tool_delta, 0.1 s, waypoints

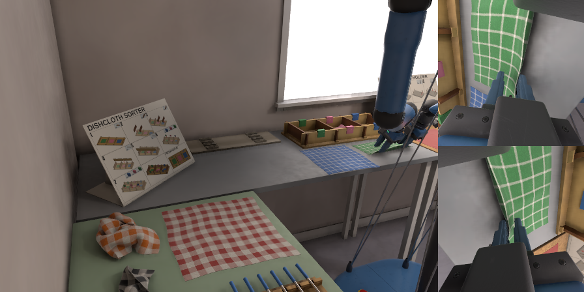R 874 600 1499, -15 90 41, -31 -44 84, 15. L 744 599 1452, -15 90 41, 30 44 -85, 26. Base. Camera 629, 0 38 93, 100 0 0

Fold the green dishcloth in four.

R500501498500500500516 L500500498500501500505 B500500500
